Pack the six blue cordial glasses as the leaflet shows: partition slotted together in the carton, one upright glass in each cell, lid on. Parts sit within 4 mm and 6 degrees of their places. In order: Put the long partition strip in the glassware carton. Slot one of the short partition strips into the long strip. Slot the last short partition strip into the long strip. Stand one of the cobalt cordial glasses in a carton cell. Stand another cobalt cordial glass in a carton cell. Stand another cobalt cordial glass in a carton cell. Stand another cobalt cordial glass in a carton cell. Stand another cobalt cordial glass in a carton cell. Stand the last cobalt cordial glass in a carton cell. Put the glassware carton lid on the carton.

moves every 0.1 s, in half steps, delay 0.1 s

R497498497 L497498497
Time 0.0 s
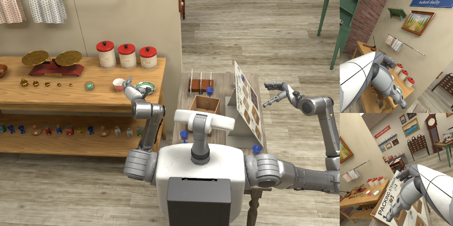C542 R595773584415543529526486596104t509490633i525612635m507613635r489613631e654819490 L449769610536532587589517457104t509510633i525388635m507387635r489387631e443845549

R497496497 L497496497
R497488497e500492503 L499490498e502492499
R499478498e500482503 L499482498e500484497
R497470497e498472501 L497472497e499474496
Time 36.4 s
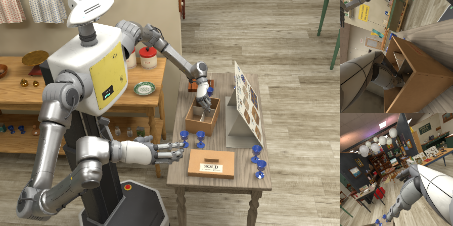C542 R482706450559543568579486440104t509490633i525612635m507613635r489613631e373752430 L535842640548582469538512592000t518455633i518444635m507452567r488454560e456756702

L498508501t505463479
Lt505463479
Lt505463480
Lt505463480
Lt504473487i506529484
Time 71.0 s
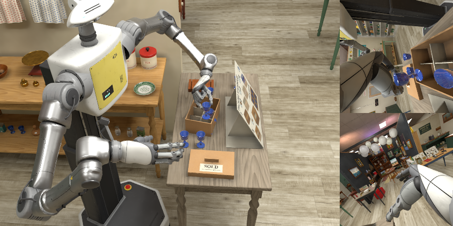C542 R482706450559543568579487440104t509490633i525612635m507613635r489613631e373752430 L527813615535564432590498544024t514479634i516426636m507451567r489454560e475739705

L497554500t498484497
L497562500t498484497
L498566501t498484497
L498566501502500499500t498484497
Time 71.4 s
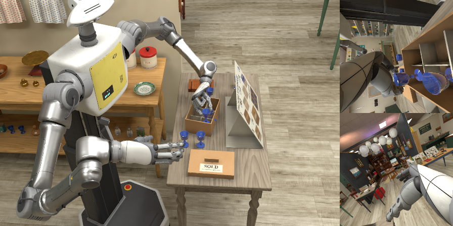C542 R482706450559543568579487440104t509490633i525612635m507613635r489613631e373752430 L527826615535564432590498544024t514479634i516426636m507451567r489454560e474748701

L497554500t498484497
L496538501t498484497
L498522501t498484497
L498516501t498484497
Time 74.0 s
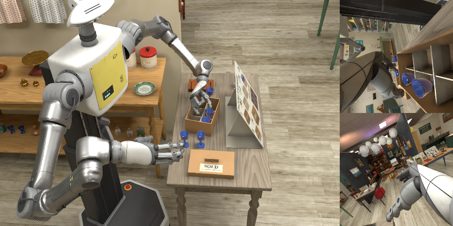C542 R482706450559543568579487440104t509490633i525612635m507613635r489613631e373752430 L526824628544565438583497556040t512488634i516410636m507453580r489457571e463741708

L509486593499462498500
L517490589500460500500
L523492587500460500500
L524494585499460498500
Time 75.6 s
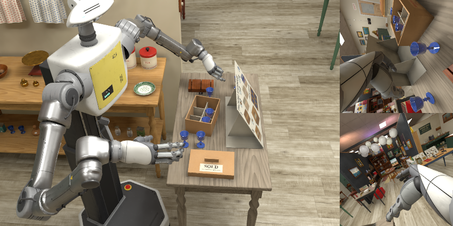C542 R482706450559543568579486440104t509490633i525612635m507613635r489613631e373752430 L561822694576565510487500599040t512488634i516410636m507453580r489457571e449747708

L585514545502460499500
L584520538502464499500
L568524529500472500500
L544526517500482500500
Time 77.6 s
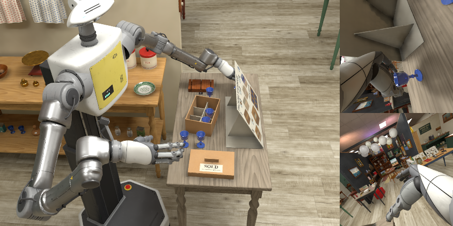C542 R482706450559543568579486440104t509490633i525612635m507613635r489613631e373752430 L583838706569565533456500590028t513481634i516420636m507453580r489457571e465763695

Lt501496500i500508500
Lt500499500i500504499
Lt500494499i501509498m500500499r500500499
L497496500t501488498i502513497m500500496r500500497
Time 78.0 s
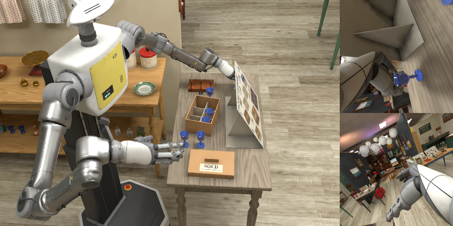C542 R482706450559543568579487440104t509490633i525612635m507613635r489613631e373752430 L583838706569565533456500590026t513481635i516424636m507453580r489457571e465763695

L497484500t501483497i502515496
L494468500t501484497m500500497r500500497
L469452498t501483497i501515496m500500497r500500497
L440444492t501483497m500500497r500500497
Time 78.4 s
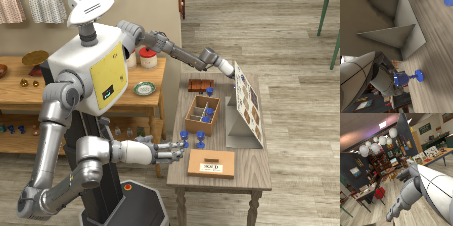C542 R483706450559543568579487440104t509490633i525612635m507613635r489613631e373752430 L582834706569565533456500590024t514480634i517426635m507453576r489457568e462759699

L415444484t501484497m500500497r500499497
L407446475t501484497m500500497r500499497
L405454464t501484497m500500497r500499497
L409458454t501484497m500500497r500499497
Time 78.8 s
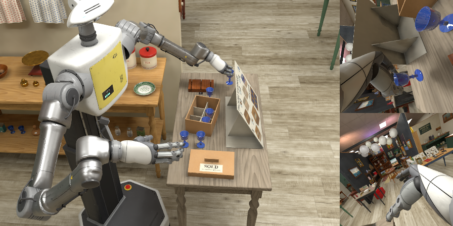C542 R482706451559543568579486440104t509490633i525612635m507613635r489613631e373752430 L565823702568565533456500590024t514480634i516426635m507453572r489456564e442750707

L414460445t501484497m500500497
L419460435t501484497m500499498r500499498
L427464426t501484497m500499498r500499499
L439466418t501484497r500499499
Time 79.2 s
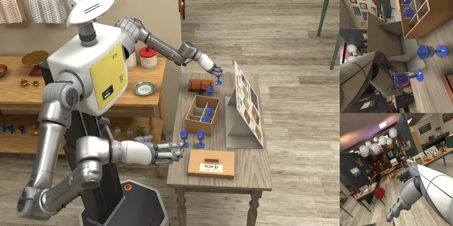C542 R482706450559543568579487440104t509490633i525612635m507613635r489613631e373752430 L548814690568565533456500590024t514480634i516426635m507452568r489454561e426744709

L449470409t501484497
L460472402500500500500t501484497
L473476399t501484497
L484482394t501484497
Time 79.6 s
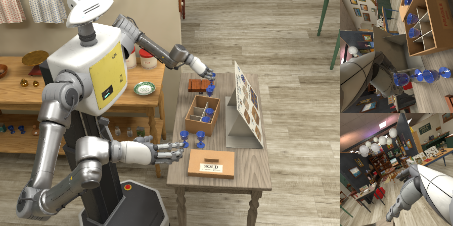C542 R482706450559543568579487440104t509490633i525612635m507613635r489613631e373752430 L538809670568565534456500590024t514480634i516426635m507452567r489454560e422743709

L497492396499500498500t501484497e541524496
L504502404t501484497e550534491
L505510429t501484497e539536487
R497498503 L504516459t501484497e522530486
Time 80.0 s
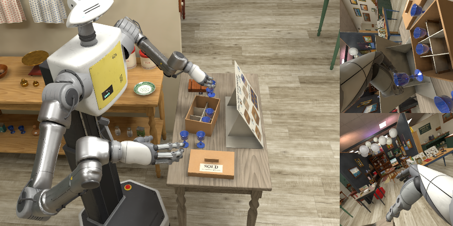C542 R482706450559543568579487440104t509490633i525612635m507613635r489613631e373752430 L538808650569564534455500589024t514480634i516426635m507452567r489454560e430749707

L500512484t501484497e509516492
Lt501484497e506504498
Lt501484497
L498500501t501484497
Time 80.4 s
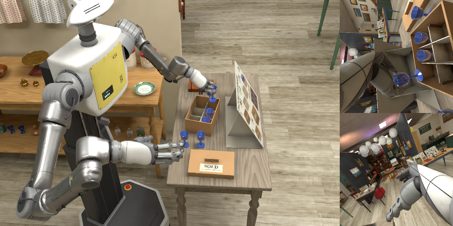C542 R482706450559543568579486440104t509490633i525612635m507613635r489613631e373752430 L538810646569564534455500590024t514480634i516426635m507452567r489454560e431751706

Lt501484497
L500510500503502503500t500484497
L500520497505502503500t500484497
L500536497t500484497
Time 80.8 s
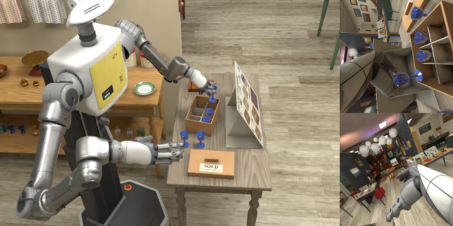C542 R482706450559543568579487440104t509490633i525612635m507613635r489613631e373752430 L539811646568565534456498590024t514480634i516426635m507452567r489454560e433752706

L499550498501500502500t500484497
L497562500t500484497
L498566501t500484497
L498566501t500484497
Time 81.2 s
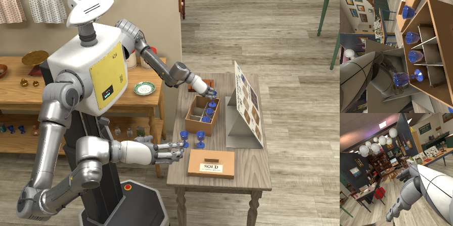C542 R482706450559543568579487440104t509490633i525612635m507613635r489613631e373752430 L539823646568565535456497590024t514480634i516426635m507452567r489454560e430761700

L496562501t500484497i503515497
L497546500t500484497
L497530500t500483497
L498520501t500483496
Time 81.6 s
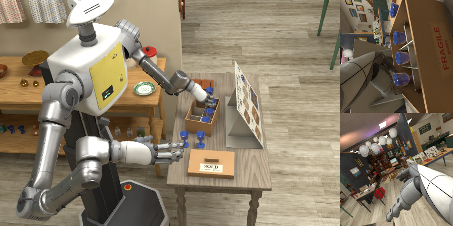C542 R482706450559543568579487440104t509490633i525612635m507613635r489613631e373752430 L539834646568565535456497590024t514479634i517426636m507452567r489454560e427769694

L498516501t500487498i501511497
L498508501t500496499i500504499
L498504501t500501500i500499500
hold
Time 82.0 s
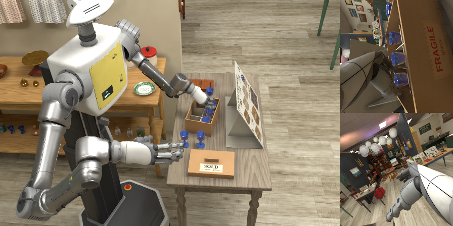C542 R482706450559543568579486440104t509490633i525612635m507613635r489613631e373752430 L539837646568565535456497590025t513480634i516426636m507452567r489454560e426770692

Lt500501500
Li501499500
Lt500502500i501496500
Lt500504500i501492500m500501504r500501503
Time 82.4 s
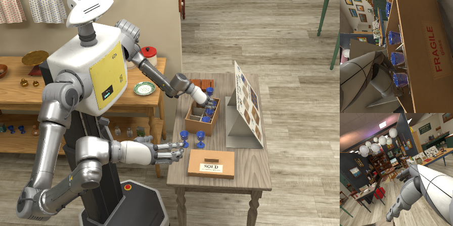C542 R482706450559543568579487440104t509490633i525612635m507613635r489613631e373752430 L539837646568565535456497590028t513482634i516425636m507452567r489454560e426770692

Lt500503500i501490500m500501506r500501506
Lt500501500i500492500m500500507r500501506
Lt500499500i500496499m500500507r500501506
Lt500497500i499499500m500500507r500502506
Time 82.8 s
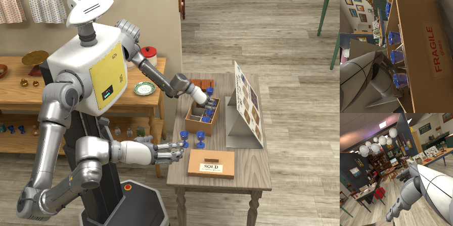C542 R482706450559543568579487440104t509490633i525612635m507613635r489613631e373752430 L539837646567565535456497590034t513485634i517416636m507452574r489455566e426771692

Lt501494500i500503500
Lt501490499i501509499m500500499r500500499
L500496503t501487498i501514498m500500496r500500497
L498494501t500502500i500498500m500500501r500500501
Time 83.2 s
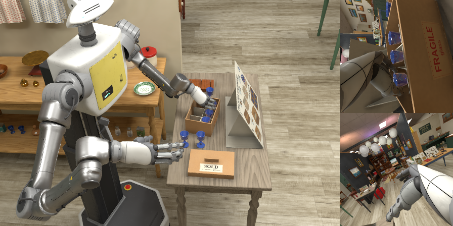C542 R482706450559543568579487440104t509490633i525612635m507613635r489613631e373752430 L539837646567565535456497590024t514477634i517422635m507453578r489456569e427770692

L498482501t499505501i499494501
L498468501i499494501
L500454500498494501500t499503500i499497500
L499444496497486505500
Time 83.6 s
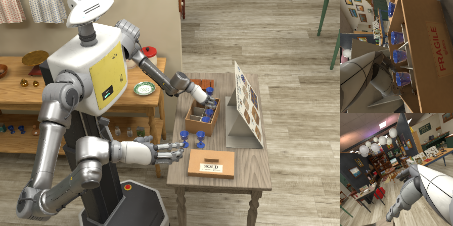C542 R482706450559543568579486440104t509490633i525612635m507613635r489613631e373752430 L539833646567565535456497590030t513482634i516417636m507453580r489457571e428766696

L499450493494476508500i500499500
L499464490494468511500
L498474489492464512500
L498478489489462512500i500501500
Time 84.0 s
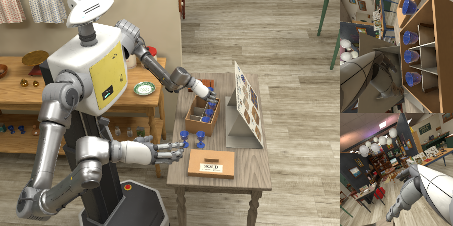C542 R482706450559543568579487440104t509490633i525612635m507613635r489613631e373752430 L538824644556571543441497580032t513482634i516416636m507453580r489457571e434765698

L498484489489462512500
L501486489488464511500
L499486490488464511500
L501486492487464509500
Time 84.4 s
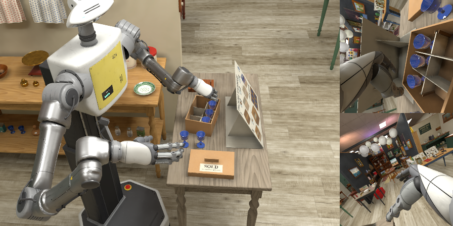C542 R482706450559543568579487440104t509490633i525612635m507613635r489613631e373752430 L538821642537579549422498563032t513483634i516417636m507453580r489457571e437772692

L499488490485462508500e518540460
L499490490487462506500
L501492492487464506500
L501492492486464505500
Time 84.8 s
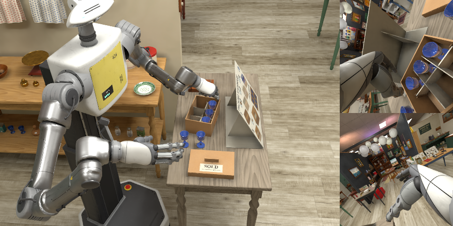C542 R482706450559543568579487440104t509490633i525612635m507613635r489613631e373752430 L537819640520585548408498540032t513483634i516417636m507453580r489457571e440780683

L499492493486464505500
L499492493484464503500
L499492493486464502500
L498494494484464500500
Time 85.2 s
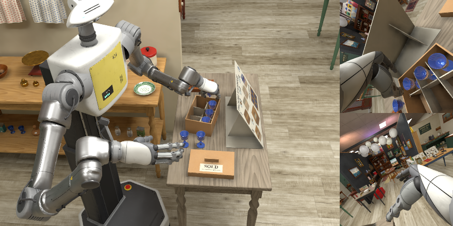C542 R482706450559543568579487440104t509490633i525612635m507613635r489613631e373752430 L537818638505591541401499516032t513483634i516417636m507453580r489457571e441788673

L498496494484462500500
L498496494484462500500
L498496494485464498500
L498498494486464496500e504520454
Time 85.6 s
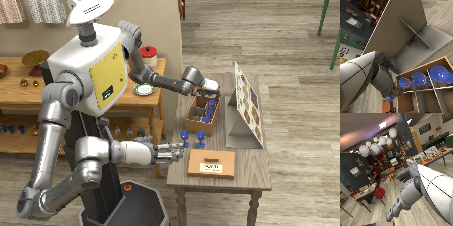C542 R482706450559543568579487440104t509490633i525612635m507613635r489613631e373752430 L536817636496595530401499489032t513483634i516417636m507453580r489457571e442794662

L498498494486464496500
L497498497485464495500
L496502495486464493500
L495502494488464492500
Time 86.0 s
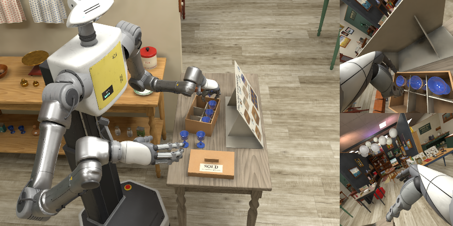C542 R482706450559543568579487440104t509490633i525612635m507613635r489613631e373752430 L535817634493598517407499464032t513483634i516417636m507453580r489457571e441797652

L495504494488464492500
L495506494486464491500e494512457
L496512495486464491500e497506481
L495516497489466491500e498502491
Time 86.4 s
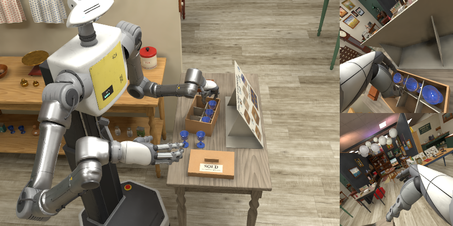C542 R482706450559543568579487440104t509490633i525612635m507613635r489613631e373752430 L535819632496600506419500441032t513483634i516417636m507453580r489457571e440800644

L494522500492474491500e495502494
L496526498495482494500e493500498
L497518500e497500503
hold
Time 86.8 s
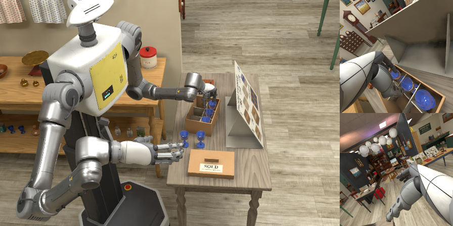C542 R482706450559543568579486440104t509490633i525612635m507613635r489613631e373751430 L534823631500600501431501428032t513483634i516417636m507453580r489457571e438800644

hold
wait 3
L501500504
hold
hold
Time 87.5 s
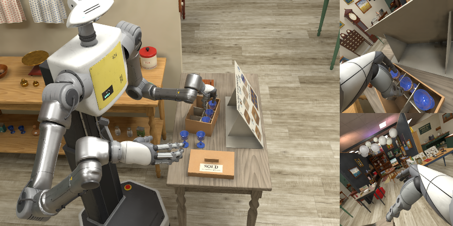C542 R482706450559543568579487440104t509490633i525612635m507613635r489613631e373752430 L534824631500600501431501428032t513483634i516417636m507453580r489457571e439800644

hold
L499512498
L497526497497500500500
L497532497
L497530497
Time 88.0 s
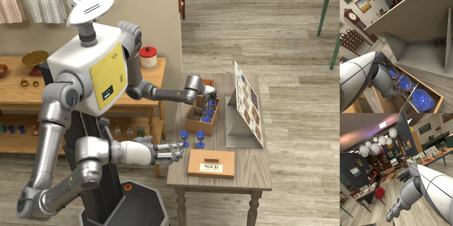C542 R482706450559543568579487440104t509490633i525612635m507613635r489613631e373752430 L534827630500600500431500428032t513483634i516417636m507453580r489457571e437800643

L499526498e497498508
L498522501e502494517
L500520503e502496514
L500518503e498498504
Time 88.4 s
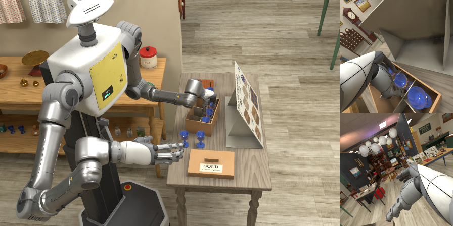C542 R482706450559543568579487440104t509490633i525612635m507613635r489613631e373752430 L534832630500600500431500428032t513483634i516417636m507453580r489457571e436799645

L498516501e497500500
L498514501e497500500
hold
hold
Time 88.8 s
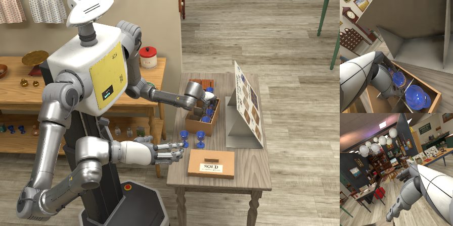C542 R482706450559543568579487440104t509490633i525612635m507613635r489613631e373752430 L534836630500600500431500428032t513483634i516417636m507453580r489457571e436799646

hold
Lt500497500i500504500
Lt501496500i500505500
Lt501496500i500506500
Lt500496500i500506500
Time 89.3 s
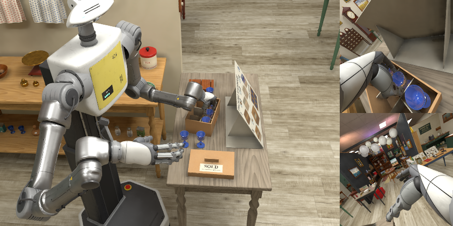C542 R482706450559543568579487440104t509490633i525612635m507613635r489613631e373752430 L534836630500600500431500428026t514479634i516421636m507453580r489457571e436799646

Lt500496500i500506500
Lt500499500i500503500
Lt500493499i501507498m500500498r500500498
Lt501487498i502513497m500500496r500500497
Lt501485497i502514496r500500497
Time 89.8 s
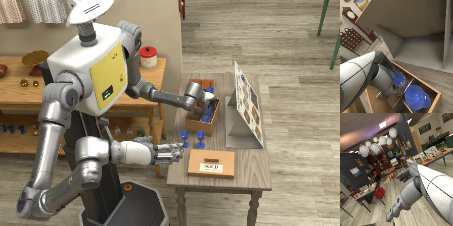C542 R482706450559543568579487440104t509490633i525612635m507613635r489613631e373752430 L534836630500600500431500428024t514478634i516424635m507452578r489457570e436799646

Lt501484497i502514497m500500497r500500497
Lt501484497m500500497r500500497
Lt501485497i501515497m500500497r500500497
Lt501485497m500500497r500499497
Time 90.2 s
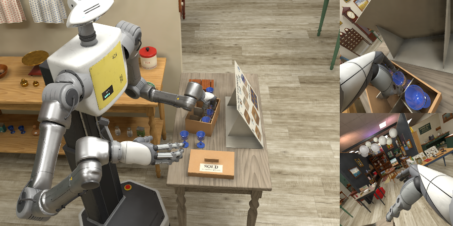C542 R482706450559543568579487440104t509490633i525612635m507613635r489613631e373752430 L534836630500600500431500428023t514478634i517424635m507452574r489456566e436799646

Lt501485497m500500497r500499497
Lt501485497m500500497r500499497
Lt501485497m500500497r500499497
Lt501485497m500500497
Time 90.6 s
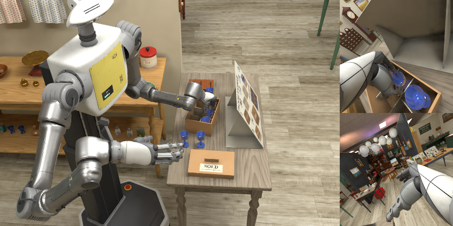C542 R482706450559543568579487440104t509490633i525612635m507613635r489613631e373752430 L534836630500600500431500428023t514478634i516424636m507452570r489455562e436799646

Lt501485497m500499498r500499498
L498496504t501485497r500499499
L500496506t501485497
L499496508t501485497r500499500
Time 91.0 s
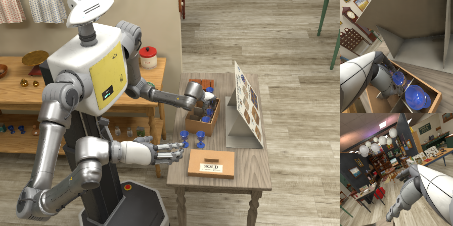C542 R482706450559543568579487440104t509490633i525612635m507613635r489613631e373752430 L534835630500600500431500428023t514478634i515424636m507452568r489454560e436799646

L499498508t501485497
L499502508t501485497
Lt500492499i501508499
L498502504t500499500i500501500
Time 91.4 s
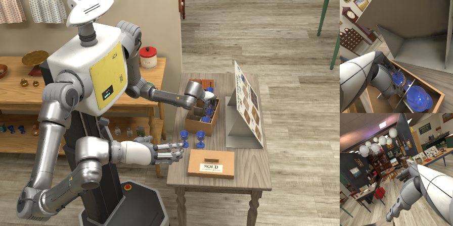C542 R482706450559543568579487440104t509490633i525612635m507613635r489613631e373752430 L534836631500600500431500428023t514478634i515424636m507451568r489453560e436799646

L500502503t500501500i500499500
hold
Lt500501500i500499500
Li500499500
Lt499504500i500496500
hold
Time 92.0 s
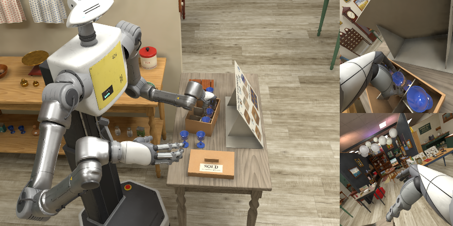C542 R482706450559543568579487440104t509490633i525612635m507613635r489613631e373752430 L534836631500600500431500428027t514480634i515422636m507451568r489453560e436799646

Lm500500501r500501501
Lt500499500i500498500m500501505r500502505
Li501499500m500500506r500501506
Lt501498500m499500506r500501506
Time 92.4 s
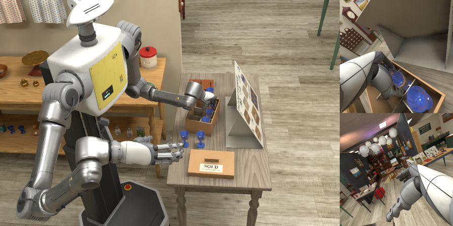C542 R482706450559543568579487440104t509490633i525612635m507613635r489613631e373752430 L534836631500600500431500428031t513483634i515418636m507452571r489455563e436799646

L498498501t500501500i501497500m499500506r500501505
L498496501t500502500m500501505r500502504
L498486501m500501504r500501503
L500474503t500501500i500500499
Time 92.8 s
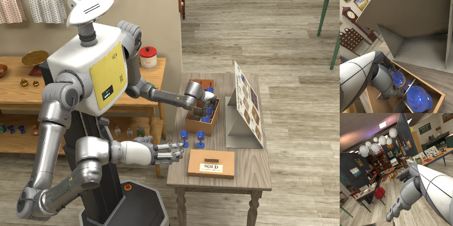C542 R482706450559543568579487440104t509490633i525612635m507613635r489613631e373752430 L534836631500600500431500428032t513483634i516415636m507453579r489457570e436799646

L497456497500502500500t500503500i500497500
L495442491501508502500t499505500i500495500
L490446477504520505500e521498511
L485460462508530506500e520496517
